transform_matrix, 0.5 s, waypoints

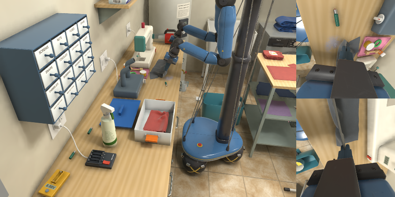R 416 -237 99, 36 9 -93, 93 0 36, 3. L 414 119 99, 36 -9 -93, 93 0 36, 2. Base. Camera 252 1697 884, 15 -82 -55, -98 -18 0
right matrix: -0.032 0.934 0.356 0.416 0.996 -0.001 0.091 -0.237 0.085 0.357 -0.930 0.099; gripper: 0.003
left matrix: 0.027 0.933 0.359 0.414 0.996 0.004 -0.087 0.119 -0.083 0.360 -0.929 0.099; gripper: 0.002
base: 0.000 0.000 0.000

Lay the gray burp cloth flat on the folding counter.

right matrix: -0.032 0.939 0.343 0.355 0.996 0.003 0.085 -0.238 0.079 0.344 -0.936 0.036; gripper: 0.000
left matrix: 0.027 0.940 0.341 0.353 0.996 0.001 -0.084 0.120 -0.079 0.342 -0.936 0.035; gripper: 0.000
